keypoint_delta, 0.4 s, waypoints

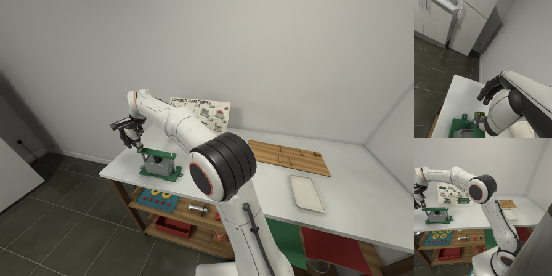R -361 460 561, -1 100 0, -81 0 58, 40, tips 18 34 177, 34 95 178, 9 95 178, -14 57 94, -31 55 84. Base. Camera 625, 0 59 81, 100 0 0

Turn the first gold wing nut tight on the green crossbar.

R525499503496501502503500498t504503500r500500499l500500500 B500500500
